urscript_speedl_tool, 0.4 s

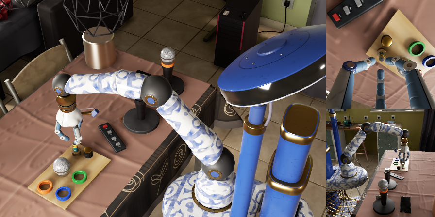R -326 1263 1206, 0 100 1, -41 1 -91, 27, tips 0 -22 147, 19 11 146, -19 11 146. Base. Camera 2109, 0 68 73, 100 0 0

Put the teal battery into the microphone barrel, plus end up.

speedl(in_tool([0.005, 0.003, 0.068, 0.00, 0.01, 0.15]), a=5)
rq_move(204)
set_thumb([0.000, 0.000, 0.000])
set_index([0.000, 0.000, 0.000])
set_middle([0.000, 0.000, 0.000])
set_base([0.000, 0.000, 0.000])
